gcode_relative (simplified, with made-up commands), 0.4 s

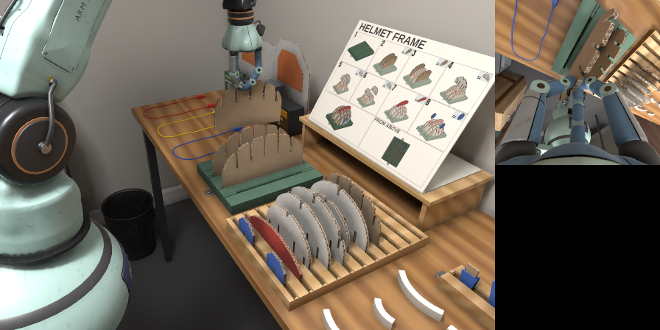R 472 261 224, 1 -3 -100, 2 -100 3, 0, tips 0 -11 146, 4 4 146, -6 4 145. Base. Camera 34 -594 587, 39 75 -53, 88 -47 -1

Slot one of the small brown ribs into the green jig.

G91 G1 X-0.5 Y1.3 Z-66.2 A0.0 B0.0 C0.0 S28.6
